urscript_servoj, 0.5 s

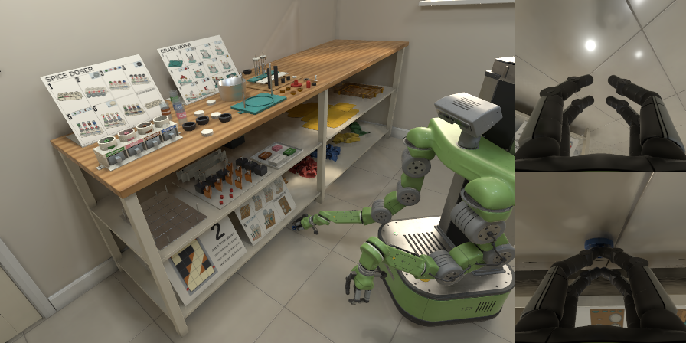R joints 24 1 22 53 138 36 124, 572 -496 36, 55 -55 -63, 71 70 0, 0, tips 18 -6 146, 18 5 146, -18 5 147, -18 -5 147. L joints 1 -35 84 74 58 -146 -32, 461 202 284, 20 0 -98, -1 100 0, 20, tips 18 18 146, 18 -18 146, -18 -17 146, -18 17 146. Torso joints 28. Base. Camera 782 896 1333, 0 -85 -53, -99 5 -9
servoj([0.4234, 0.0193, 0.3838, 0.9164, 2.4046, 0.6233, 2.1566]) # right
rq_move(255) # right
set_thumb([0.018, -0.006, 0.146]) # right
set_index([0.018, 0.005, 0.146]) # right
set_middle([-0.018, 0.005, 0.147]) # right
set_ring([-0.018, -0.005, 0.147]) # right
servoj([0.0133, -0.6044, 1.4678, 1.2872, 1.0199, -2.5407, -0.5585]) # left
rq_move(214) # left
set_thumb([0.018, 0.018, 0.146]) # left
set_index([0.018, -0.018, 0.146]) # left
set_middle([-0.018, -0.017, 0.146]) # left
set_ring([-0.018, 0.017, 0.146]) # left
set_torso([0.028])
set_base([0.000, 0.000, 0.0000])

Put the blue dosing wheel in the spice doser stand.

servoj([0.4269, -0.0637, 0.5244, 0.9428, 2.5764, 0.8953, 1.8572]) # right
set_thumb([0.018, 0.004, 0.142]) # right
set_index([0.018, -0.010, 0.140]) # right
set_middle([-0.018, -0.010, 0.139]) # right
set_ring([-0.018, 0.010, 0.139]) # right
servoj([0.0131, -0.6039, 1.4684, 1.2862, 1.0201, -2.5413, -0.5579]) # left
set_ring([-0.018, 0.018, 0.146]) # left
set_base([0.000, 0.000, 0.0004])
